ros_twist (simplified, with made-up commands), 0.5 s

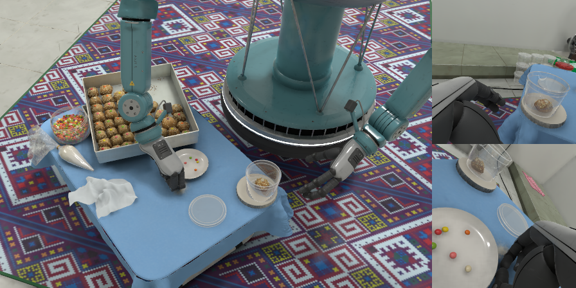R 470 -243 -5, 3 1 -100, 59 81 3, 0, tips 17 38 106, 19 53 107, 7 44 69. L 376 74 38, 2 -76 -65, -100 -3 0, 92, tips 15 7 124, 21 -100 125, 4 -100 125. Camera 1102 39 851, -67 -18 -72, -28 96 2

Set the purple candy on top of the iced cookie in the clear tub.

right_twist: {linear: {x: 0.000, y: -0.001, z: 0.006}, angular: {x: -0.02, y: -0.01, z: 0.00}}
right_gripper: {position: 0.000}
right_thumb: {thumb_x: 0.000, thumb_y: 0.000, thumb_z: 0.000}
right_index: {index_x: 0.000, index_y: 0.000, index_z: 0.000}
right_middle: {middle_x: 0.000, middle_y: 0.000, middle_z: 0.000}
left_twist: {linear: {x: 0.000, y: 0.000, z: 0.000}, angular: {x: 0.00, y: 0.00, z: 0.00}}
left_gripper: {position: 0.092}
left_thumb: {thumb_x: 0.000, thumb_y: 0.000, thumb_z: 0.000}
left_index: {index_x: 0.000, index_y: 0.000, index_z: 0.000}
left_middle: {middle_x: 0.000, middle_y: 0.000, middle_z: 0.000}
